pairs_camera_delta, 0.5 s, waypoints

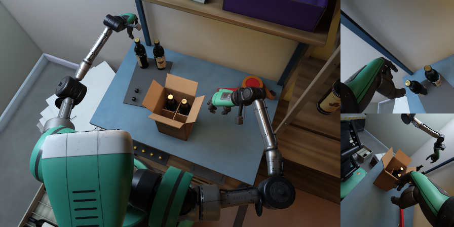R 199 -10 1176, 7 40 91, -92 -33 21, 23, tips 15 28 125, 24 66 125, 6 65 125, -10 40 66, -22 39 59. L -177 -406 1407, 11 32 94, -25 92 -29, 36, tips 15 -11 125, 15 -82 125, 7 -43 75, -10 -40 66, -21 -39 60. Base. Camera 1448, -8 -39 -92

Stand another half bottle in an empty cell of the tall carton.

R: position x=+0 y=+0 z=+0 grip=-1 thumb thumb_x=+0 thumb_y=+0 thumb_z=+0 ring ring_x=+0 ring_y=+0 ring_z=-1 little little_x=+0 little_y=+0 little_z=+0 | L: position x=-2 y=+7 z=+48 rotation rx=-0.3 ry=-1.2 rz=-2.7 grip=+1 thumb thumb_x=+0 thumb_y=+0 thumb_z=+0 index index_x=+0 index_y=+0 index_z=+0 middle middle_x=+0 middle_y=+0 middle_z=+0 little little_x=+0 little_y=+0 little_z=-1 | base forward=+0 left=+0 turn_left=+0.0
